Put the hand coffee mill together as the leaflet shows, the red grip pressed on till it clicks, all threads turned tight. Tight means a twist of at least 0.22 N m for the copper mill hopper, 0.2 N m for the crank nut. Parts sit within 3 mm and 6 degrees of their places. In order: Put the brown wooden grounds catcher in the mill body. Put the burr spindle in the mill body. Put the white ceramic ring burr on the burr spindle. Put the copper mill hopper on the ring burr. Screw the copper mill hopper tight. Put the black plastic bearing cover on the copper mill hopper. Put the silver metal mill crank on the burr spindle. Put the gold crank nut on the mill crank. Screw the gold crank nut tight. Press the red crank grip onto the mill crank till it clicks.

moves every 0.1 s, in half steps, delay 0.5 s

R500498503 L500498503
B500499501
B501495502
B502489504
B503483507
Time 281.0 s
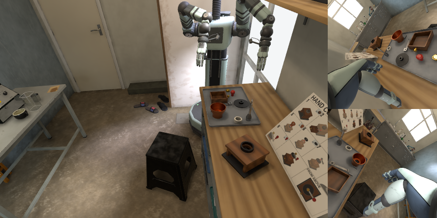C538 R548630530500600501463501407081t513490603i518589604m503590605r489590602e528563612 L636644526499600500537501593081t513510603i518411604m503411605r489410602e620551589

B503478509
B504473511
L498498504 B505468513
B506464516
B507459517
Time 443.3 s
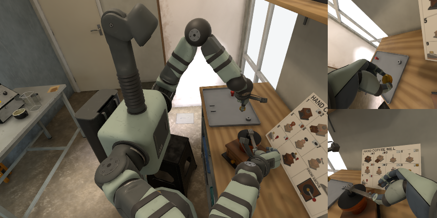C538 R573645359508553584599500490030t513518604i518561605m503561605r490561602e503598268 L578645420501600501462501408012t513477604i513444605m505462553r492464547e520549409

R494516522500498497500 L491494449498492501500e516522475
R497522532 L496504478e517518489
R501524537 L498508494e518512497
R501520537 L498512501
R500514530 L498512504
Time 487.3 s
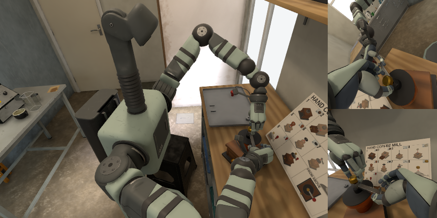C538 R573652369508553584600499491030t513518604i518561605m503561605r490561602e510602274 L574644387500600500520500598021t512484604i513438605m505464562r491466555e532563451

L498500504500500500500
hold
L497498500
hold
hold
Lt501497501i500502501
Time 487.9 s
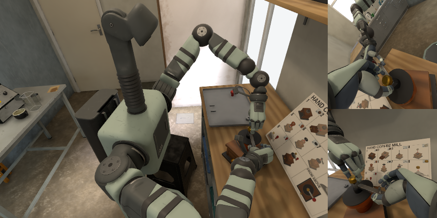C538 R573652369508553584600499491030t513518604i518561605m503561605r490561602e510602274 L574644388500600500521501598021t512484604i513438605m505464562r491466555e532564451

L498498497t501494501i500506501
Lt500491500i500509500
Lt500497500i500502500
Lt500488497i501511497m500500499r500500499
Lt503474490i504525490m500500498r500500498
Lt505462481i507536480m500500497
L497498500t505462480i507536479m500500497r500500498
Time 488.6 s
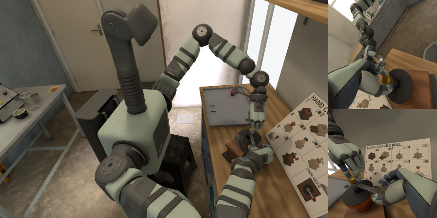C538 R573652369508553584600499491030t513518604i518561605m503561605r490561602e510602274 L574644388500600500521500598014t513479605i513442606m505464562r491466555e532563451

Lt505462480i508536479m500500497r500500498
Lm500500497r500500498
Lr500500498
Lm500500497r500500498
L497498500500502500500
L497498500500512500500m500500498r500499498
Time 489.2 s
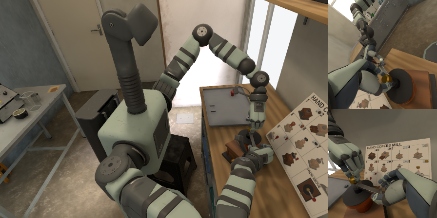C538 R573652369508553584600499491030t513518604i518561605m503561605r490561602e510602274 L575644388500600500521500598009t513476604i513445605m505464559r491466552e532564451

L499498498500526500500
L498498497500538500500m500499498r500499498
L496498498500546500500
Rt500502500 L496498498500552500500
L497498500500552500500t501463480r500499499
L497498500500552500500
